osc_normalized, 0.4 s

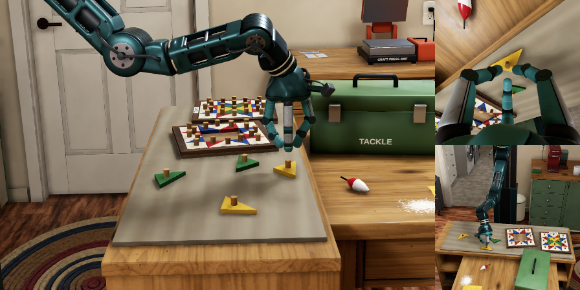R 632 -61 975, 0 0 -100, -90 -43 0, 22, tips 0 -19 152, 17 10 152, -16 9 152. Base. Camera 524 -1511 1407, -3 96 -29, 100 2 -3

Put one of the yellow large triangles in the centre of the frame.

[-0.006, 0.005, -0.094, 0.000, 0.000, 0.000, 0.70, 0.000, 0.000, 0.000, 0.000, 0.000, 0.000, 0.000, 0.000, 0.000, 0.000, 0.000, 0.000]
